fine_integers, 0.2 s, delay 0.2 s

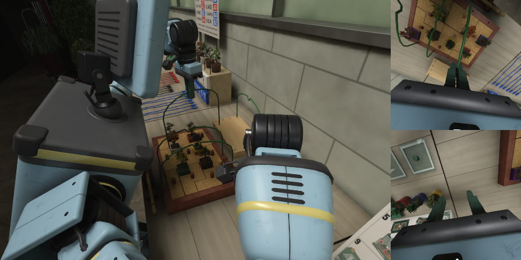R 413 -299 192, 0 0 -100, 2 100 0, 51. L 394 149 294, 1 0 -100, -26 97 -1, 4. Base. Camera 224 -518 601, 21 80 -56, 95 -30 -8
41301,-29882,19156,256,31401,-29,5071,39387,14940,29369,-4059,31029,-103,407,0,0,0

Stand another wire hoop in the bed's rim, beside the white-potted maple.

41294,-29891,19145,256,31398,-39,5071,35250,14068,24767,81,31417,-59,7,-5,1,1
